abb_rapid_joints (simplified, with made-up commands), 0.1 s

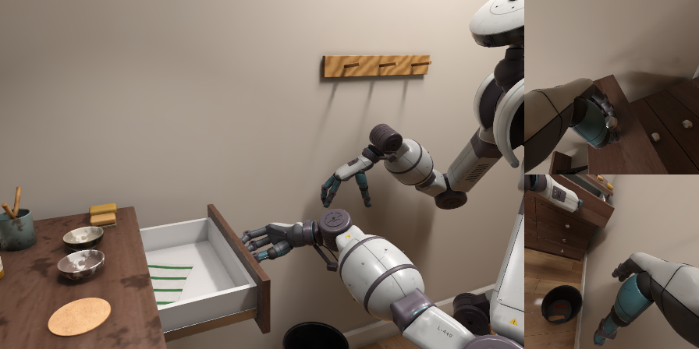R joints 47 34 -23 140 29 -95 26, 552 -133 783, 1 0 -100, 94 34 0, 119, tips 21 -14 152, 30 130 154, 6 130 155. L joints 44 43 -32 121 -23 -58 -13, 741 297 767, 67 68 -29, -71 70 0, 23, tips 20 -34 153, 30 -79 155, 5 -77 153. Torso joints 334. Camera 362 1091 1275, 36 -88 -31, -92 -38 -1
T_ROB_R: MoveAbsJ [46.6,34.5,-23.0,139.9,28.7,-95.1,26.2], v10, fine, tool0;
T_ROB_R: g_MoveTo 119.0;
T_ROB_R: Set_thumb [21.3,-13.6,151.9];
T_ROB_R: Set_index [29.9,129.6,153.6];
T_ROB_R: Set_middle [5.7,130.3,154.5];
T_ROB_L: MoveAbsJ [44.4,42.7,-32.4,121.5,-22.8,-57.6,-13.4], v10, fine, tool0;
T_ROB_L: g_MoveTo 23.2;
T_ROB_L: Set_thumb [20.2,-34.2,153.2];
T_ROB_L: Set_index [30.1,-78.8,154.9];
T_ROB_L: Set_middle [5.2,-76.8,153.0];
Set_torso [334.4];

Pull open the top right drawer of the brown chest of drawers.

T_ROB_R: MoveAbsJ [46.5,34.6,-22.8,139.9,28.8,-94.9,26.2], v10, fine, tool0;
T_ROB_L: MoveAbsJ [41.9,39.2,-35.1,126.6,-27.3,-63.0,-15.2], v400, fine, tool0;
T_ROB_L: g_MoveTo 8.3;
T_ROB_L: Set_thumb [24.7,-61.7,144.5];
T_ROB_L: Set_index [28.9,-61.3,148.9];
T_ROB_L: Set_middle [5.7,-72.3,151.3];
